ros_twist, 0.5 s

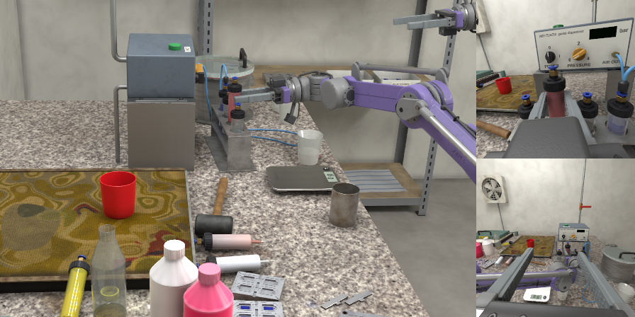R 415 -173 391, 65 75 -11, 75 -66 -9, 80. L 746 83 175, 57 82 -6, 82 -57 1, 30. Camera -332 1458 755, 56 -73 -40, -78 -63 4

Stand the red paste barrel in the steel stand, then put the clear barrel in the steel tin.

right_twist: {linear: {x: 0.000, y: 0.000, z: 0.000}, angular: {x: 0.00, y: 0.00, z: 0.00}}
right_gripper: {position: 0.080}
left_twist: {linear: {x: 0.001, y: 0.000, z: -0.065}, angular: {x: 0.00, y: 0.00, z: 0.00}}
left_gripper: {position: 0.020}
